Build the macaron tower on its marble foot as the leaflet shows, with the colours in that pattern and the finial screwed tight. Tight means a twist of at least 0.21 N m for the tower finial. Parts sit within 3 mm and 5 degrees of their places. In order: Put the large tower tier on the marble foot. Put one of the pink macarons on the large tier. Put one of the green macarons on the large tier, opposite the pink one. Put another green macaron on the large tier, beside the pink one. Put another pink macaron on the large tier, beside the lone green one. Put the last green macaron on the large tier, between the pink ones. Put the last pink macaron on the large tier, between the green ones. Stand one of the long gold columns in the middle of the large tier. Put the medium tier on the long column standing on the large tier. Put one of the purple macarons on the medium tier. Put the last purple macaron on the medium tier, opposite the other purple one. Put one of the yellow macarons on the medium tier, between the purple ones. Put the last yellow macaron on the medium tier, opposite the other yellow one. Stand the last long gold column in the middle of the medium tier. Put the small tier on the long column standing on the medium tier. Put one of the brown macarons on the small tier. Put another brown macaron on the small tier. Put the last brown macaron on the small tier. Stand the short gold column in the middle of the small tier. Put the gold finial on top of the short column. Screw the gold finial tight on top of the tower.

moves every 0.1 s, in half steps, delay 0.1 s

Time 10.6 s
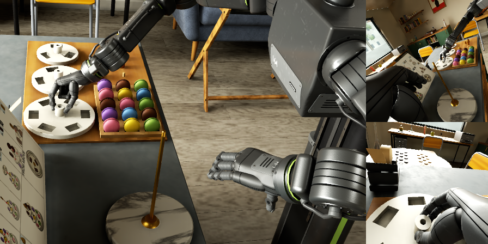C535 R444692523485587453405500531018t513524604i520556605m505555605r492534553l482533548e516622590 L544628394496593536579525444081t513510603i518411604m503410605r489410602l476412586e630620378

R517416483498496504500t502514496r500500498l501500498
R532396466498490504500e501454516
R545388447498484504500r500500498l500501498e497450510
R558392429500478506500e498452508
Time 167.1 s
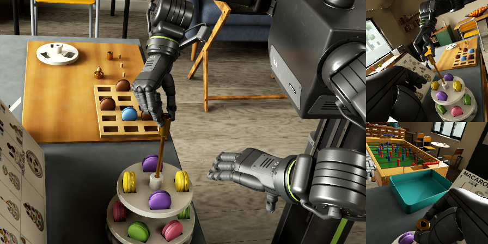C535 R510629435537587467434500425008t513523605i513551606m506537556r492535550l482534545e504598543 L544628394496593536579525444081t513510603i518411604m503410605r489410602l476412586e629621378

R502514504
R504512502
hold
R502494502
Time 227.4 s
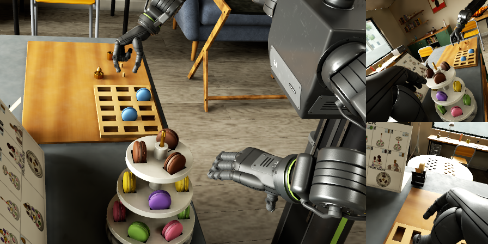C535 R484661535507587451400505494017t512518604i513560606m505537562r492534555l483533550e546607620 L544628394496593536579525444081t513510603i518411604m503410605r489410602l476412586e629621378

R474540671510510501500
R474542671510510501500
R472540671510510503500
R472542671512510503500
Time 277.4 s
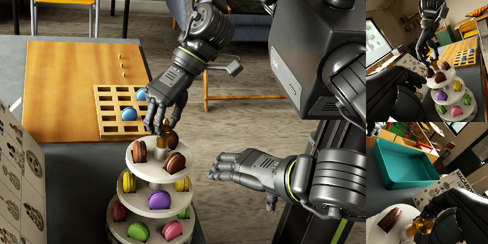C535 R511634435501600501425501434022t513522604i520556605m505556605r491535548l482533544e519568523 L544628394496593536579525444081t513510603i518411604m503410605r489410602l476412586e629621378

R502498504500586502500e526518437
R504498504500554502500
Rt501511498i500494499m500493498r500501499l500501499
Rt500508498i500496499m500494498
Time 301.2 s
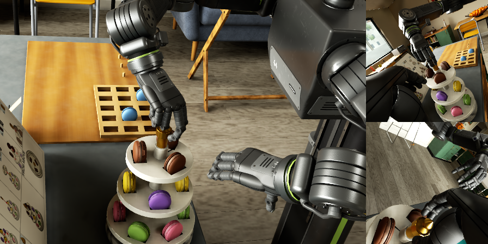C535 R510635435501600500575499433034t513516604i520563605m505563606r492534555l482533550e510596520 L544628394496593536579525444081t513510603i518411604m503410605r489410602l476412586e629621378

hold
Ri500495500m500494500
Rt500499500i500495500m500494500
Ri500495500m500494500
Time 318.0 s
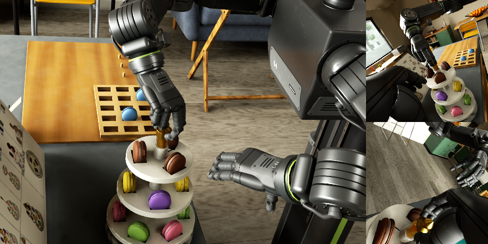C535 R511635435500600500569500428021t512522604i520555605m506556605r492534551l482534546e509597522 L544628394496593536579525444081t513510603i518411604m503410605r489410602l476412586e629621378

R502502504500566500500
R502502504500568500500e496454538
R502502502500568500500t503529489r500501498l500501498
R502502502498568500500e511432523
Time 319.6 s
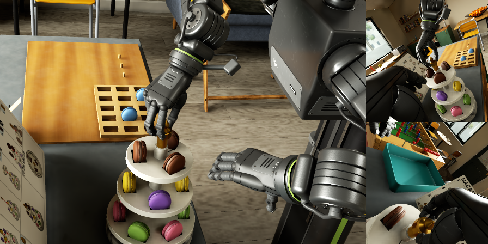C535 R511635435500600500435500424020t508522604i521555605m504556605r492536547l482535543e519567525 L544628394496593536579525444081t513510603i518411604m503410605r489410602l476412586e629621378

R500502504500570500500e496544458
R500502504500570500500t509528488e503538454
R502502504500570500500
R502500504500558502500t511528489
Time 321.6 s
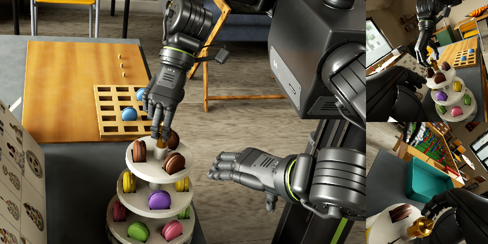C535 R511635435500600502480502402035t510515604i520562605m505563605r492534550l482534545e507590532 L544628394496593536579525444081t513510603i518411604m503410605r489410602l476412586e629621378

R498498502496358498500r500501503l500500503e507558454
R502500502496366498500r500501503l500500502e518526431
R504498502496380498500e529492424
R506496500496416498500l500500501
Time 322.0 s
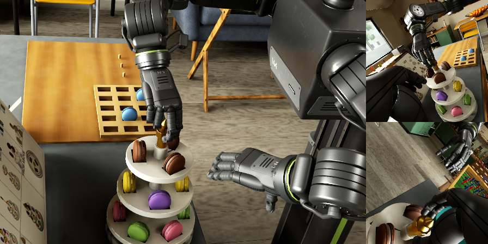C535 R510635435500600502553501415034t512516604i520562605m505563605r492535554l482533549e507599527 L544628394496593536579525444081t513510603i518411604m503410605r489410602l476412586e629621378

Rr500499501l500500501
hold
hold
hold
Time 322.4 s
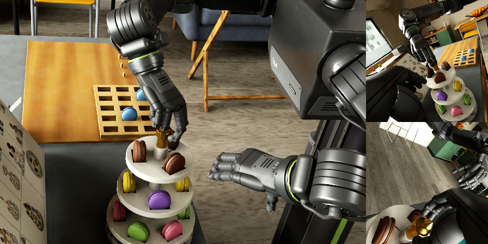C535 R511635435501600500575500433034t512516604i520562605m505563605r492534555l482533550e510598520 L544628394496593536579525444081t513510603i518411604m503410605r489410602l476412586e629621378

hold
Rt500504500i500495500m500495500
hold
Ri500495500m500495500
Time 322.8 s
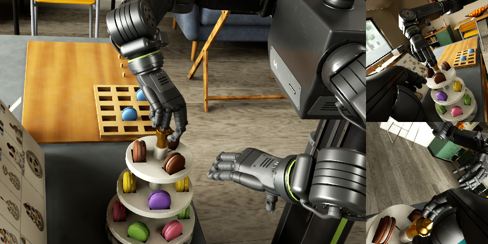C535 R511635435500600500575500433030t513518604i520560605m505561605r492534555l482533550e510598520 L544628394496593536579525444081t513510603i518411604m503410605r489410602l476412586e629621378

Rt500499500i500494500m500495500
Ri500494500m500495500
Ri499499500m500497500
Rt501510498i499495498m500496498r500500499
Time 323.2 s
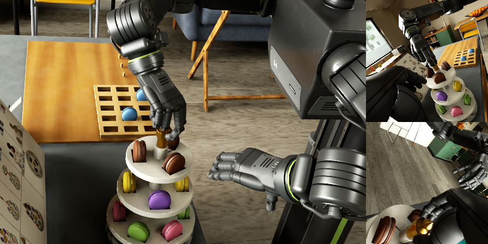C535 R511635435500600500575500433025t512518604i521555606m505556606r492534555l482533550e510598520 L544628394496593536579525444081t513510603i518411604m503410605r489410602l476412586e629621378

Rt502522494i498490496m499491496r500500498l501500498
Rt503530490i498485495m499487494r500500497
Rt502527491
R502500502500506500500t502527491i498484495m500486494r500500498l501500498e500492500
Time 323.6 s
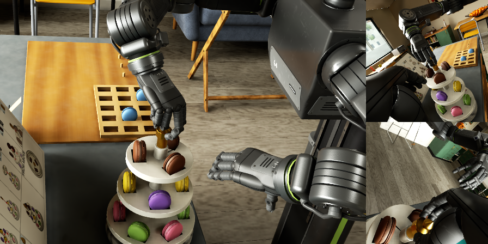C535 R511635435500600500575500433021t513521604i520554605m505555605r492534553l482533548e510598520 L544628394496593536579525444081t513510603i518411604m503410605r489410602l476412586e629621378

R502502502500516500500r500500498e497484512
R500504502500532500500t502527490r500500498l500500498
R500504504500548500500i497486495r500500498l500500498
R500504504500562500500
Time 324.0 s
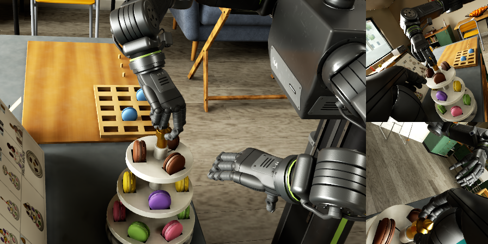C535 R511635435500600500567500426020t512521604i522553605m506555605r492534551l483533546e510596522 L544628394496593536579525444081t513510603i518411604m503410605r489410602l476412586e629621378

R500502504498568500500t505528489r500500498l500501498e491460548
R498502502498570500500
R498502502498572500500t510527490i496488495m498484493
R498502502498572500500t511527490r499501499l500501499
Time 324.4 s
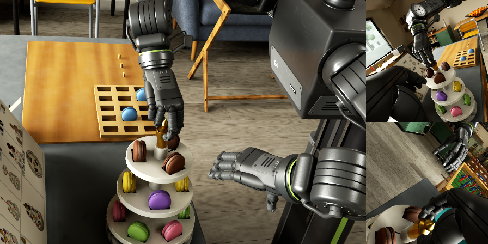C535 R511635435500600500537500407020t507522604i522552605m506556605r492534549l482534544e508590529 L544628394496593536579525444081t513510603i518411604m503410605r489410602l476412586e629621378

R498502502498572500500e523416511
R496502502500572500500t512528489
R496502504500574500500
R496502504500566500500t514528489r500501499l500501499e545422481
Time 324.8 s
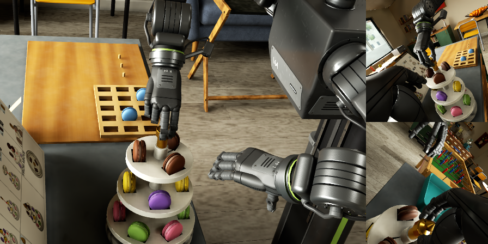C535 R511635435500600500499500400020t507521604i520552605m505556605r491534548l482534543e511578531 L544628394496593536579525444081t513510603i518411604m503410605r489410602l476412586e629621378

R496502504498552500500
R496502506500538500500e523470487
R496502506500530500500
R500500504500496500500e498504498
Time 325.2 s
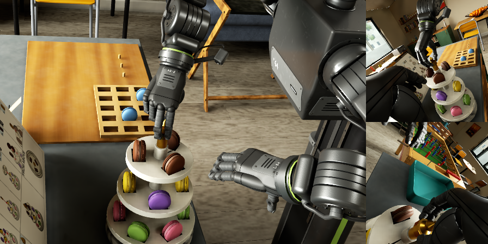C535 R511635435500600500472500404020t507522604i520552605m505557605r491535547l482535542e517568529 L544628394496593536579525444081t513510603i518411604m503410605r489410602l476412586e629621378

Rt515528489m499483493r500501500
hold
hold
hold
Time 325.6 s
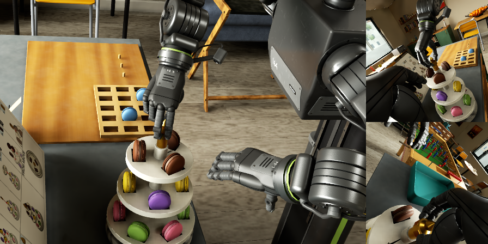C535 R511635435500600499477500403020t508522604i520552605m505557605r492536547l482535542e516568530 L544628394496593536579525444081t513510603i518411604m503410605r489410602l476412586e629621378

R500498504t511520493i498491497m500488495
Rt504506499i499497499m500496499
R500496504t500499500i500501500m500501500
R500490504t500499500i500502500
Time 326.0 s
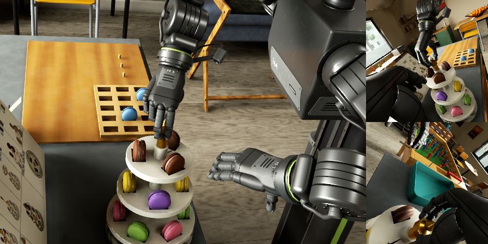C535 R511635435500600500477500403022t508521604i521553605m505557605r492536547l482535542e516568530 L544628394496593536579525444081t513510603i518411604m503410605r489410602l476412586e629621378

R500470506500500500500t500498500i500502500m500502500
R497446512500496498500t500498500i500502500m500502500
R496432542502480492500t501494500i499506500m500506500r500500501l500500501
R495432580507464488500t503490500i500513500m500511500r500498503l500499503
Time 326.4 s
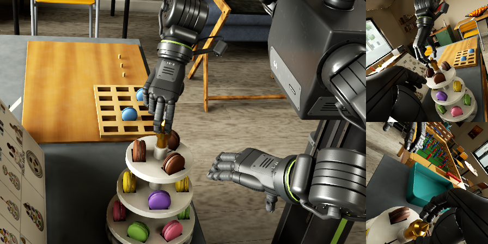C535 R511630436501600500477500403027t508518604i521556605m505560605r492536547l482535542e516567531 L544628394496593536579525444081t513510603i518411604m503410605r489410602l476412586e629621378

R489448622507464488500t503486501i499517501m500515500r500498505l501498505e465530614
R483468647t503484500i500519500m500517499r500499503l500499503e478520635
R483486649500500502500t502488500m500511500r500500502l501498503e502494640
R486498637495522510500i500508500r500500502l500499502e524474632
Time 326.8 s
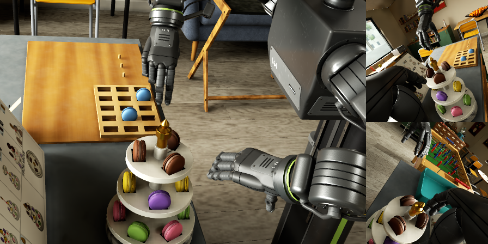C535 R509623454505600503493503400061t511503604i520576606m505577605r492534551l482534547e511571547 L543628394496593536579525444081t513510603i518411604m503410605r489410602l476412586e629621378

R490502610495526512500t501497500l501499502e530470606
R493502580498520508500e526480576
R497500548r500500502l500500501
Rl500500501
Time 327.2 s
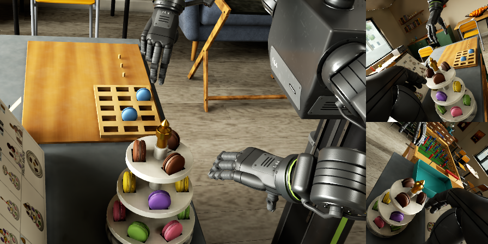C535 R506623470500600500481500402070t513498604i520581606m505580606r492534553l482532549e515567566 L544628394496593536579525444081t513510603i518411604m503410605r489410602l476412586e629621378

hold
Rr500500501l500500501
hold
hold
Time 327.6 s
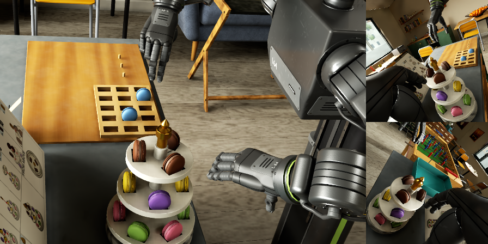C535 R506623472500600500481500402070t513498604i520581606m505580606r492534555l482532550e516567569 L544628394496593536579525444081t513510603i518411604m503410605r489410602l476412586e629621378

hold
hold
R500502504
hold
R502502504
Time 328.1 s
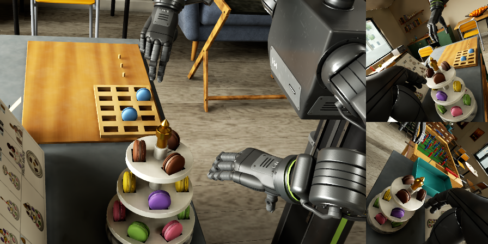C535 R506623472500600500481500402070t513498604i520581606m505580606r492534555l482532550e516567569 L544628394496593536579525444081t513510603i518411604m503410605r489410602l476412586e629621378

hold
hold
hold
hold
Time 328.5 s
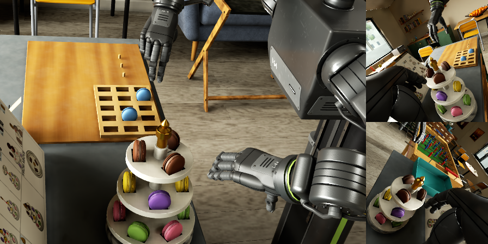C535 R506623472500600500481500402070t513498604i520581606m505580606r492534555l482532550e516567569 L544628394496593536579525444081t513510603i518411604m503410605r489410602l476412586e629621378

hold
hold
hold
hold
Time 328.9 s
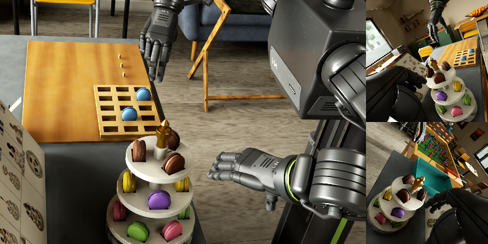C535 R506623472500600500481500402070t513498604i520581606m505580606r492534555l482532550e516567569 L544628394496593536579525444081t513510603i518411604m503410605r489410602l476412586e629621378

done
